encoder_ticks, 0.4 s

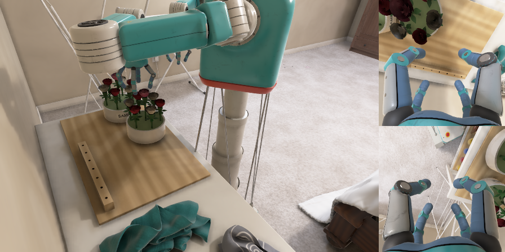R joints 60 52 -69 133 73 -90 70, 303 -177 267, 0 0 -100, 93 36 0, 54, tips 0 -33 123, 34 0 123, 0 34 123, -33 0 123. L joints 67 62 -68 131 -97 87 -80, 331 213 311, 0 0 -100, -95 -30 0, 74, tips 0 44 123, 44 0 123, 0 -43 123, -44 0 123. Torso joints 634. Base. Camera -41 955 723, 19 -79 -58, -96 -26 4
2728,2641,1261,3561,2874,1018,2839,54,0,-33,123,34,0,123,0,34,123,-33,0,123,2811,2751,1270,3543,943,3040,1142,74,0,44,123,44,0,123,0,-43,123,-44,0,123,634,0,0,2048

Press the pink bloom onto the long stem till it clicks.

done
